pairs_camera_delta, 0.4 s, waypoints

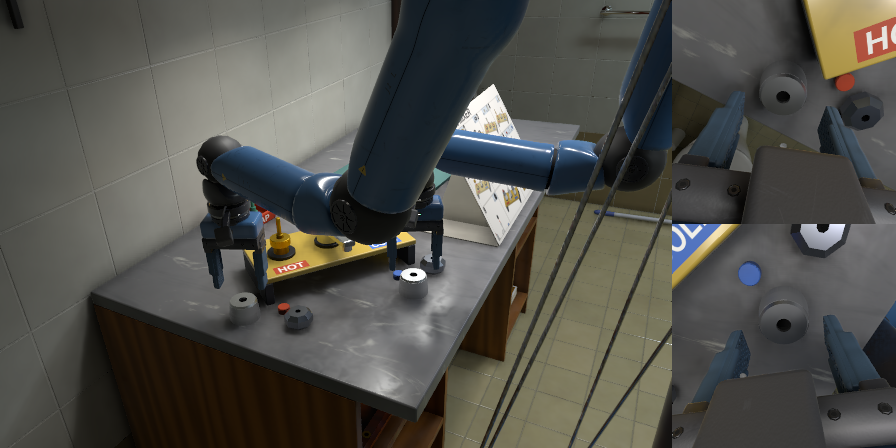R 143 68 1033, 5 89 45, 100 -3 -6, 69. L -168 97 985, 5 89 45, 99 1 -14, 69. Base. Camera 601, -5 -89 -45

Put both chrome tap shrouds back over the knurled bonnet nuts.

R: position x=+0 y=+0 z=+0 rotation rx=+0.0 ry=+0.1 rz=+0.1 | L: position x=+1 y=+10 z=+4 rotation rx=-0.1 ry=-4.8 rz=-2.3 | base forward=+0 left=+0 turn_left=+0.0
